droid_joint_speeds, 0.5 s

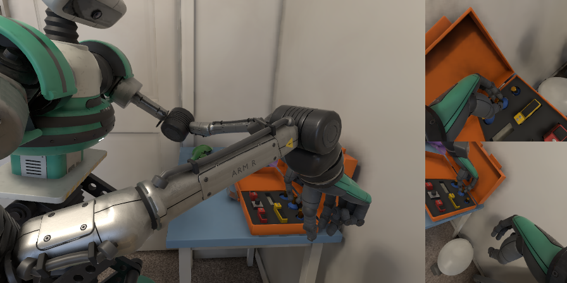R joints 55 61 -42 101 70 -65 4, 564 -272 911, 0 0 -100, 90 44 0, 24, tips 15 27 124, 24 66 125, 7 66 125, -10 41 66, -22 39 60. L joints 60 2 -43 64 23 -73 28, 640 -21 819, -11 -6 -99, -98 20 10, 4, tips 16 -36 124, 24 -55 125, 7 -56 126, -10 -42 57, -21 -41 52. Torso joints 223. Base. Camera 346 -593 1175, 8 95 -31, 100 -8 3

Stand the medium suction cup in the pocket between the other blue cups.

[0.00, 0.00, 0.00, 0.00, 0.00, 0.00, 0.00, 0.75, 0.000, 0.000, 0.000, 0.000, 0.000, 0.000, 0.000, 0.000, 0.000, 0.000, 0.000, 0.000, 0.000, 0.000, 0.000, -0.01, 0.00, 0.00, -0.01, 0.00, 0.02, 0.00, 1.00, 0.000, 0.000, 0.000, 0.000, 0.000, 0.000, 0.000, 0.000, 0.000, 0.000, 0.000, 0.000, 0.000, 0.000, 0.000, 0.000, 0.000, 0.000, 0.000]
